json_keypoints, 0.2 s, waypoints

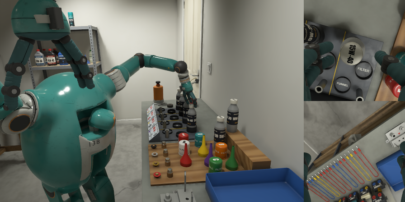R 388 -327 493, 0 0 -100, 0 100 0, 126, tips 0 -75 146, 12 74 147, -12 74 147. L 332 573 194, 21 25 -95, 72 -70 -3, 60, tips 0 39 145, 12 -38 147, -12 -38 147. Base. Camera 724 -546 572, -49 82 -29, 86 50 -4
{"right": {"points": [388.3, -326.9, 612.5, 388.1, -399.8, 492.4, 388.2, -253.7, 492.6], "thumb": [0.0, -74.9, 145.6], "index": [11.5, 73.6, 146.7], "middle": [-11.5, 73.6, 146.7]}, "left": {"points": [307.6, 542.8, 308.1, 361.0, 544.7, 193.4, 303.5, 600.5, 195.5], "thumb": [0.0, 39.1, 145.2], "index": [11.5, -38.4, 146.6], "middle": [-11.5, -38.0, 146.8]}, "base": [0.0, 0.0, 0.000]}

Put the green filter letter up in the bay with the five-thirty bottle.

{"right": {"points": [388.2, -327.0, 612.5, 388.1, -399.9, 492.4, 388.1, -253.8, 492.6]}, "left": {"points": [320.3, 524.6, 330.6, 372.7, 523.8, 215.5, 317.0, 581.3, 217.5], "thumb": [0.0, 39.1, 145.6], "index": [11.5, -37.7, 146.5], "middle": [-11.5, -38.3, 146.8]}, "base": [-0.3, 0.0, 0.000]}
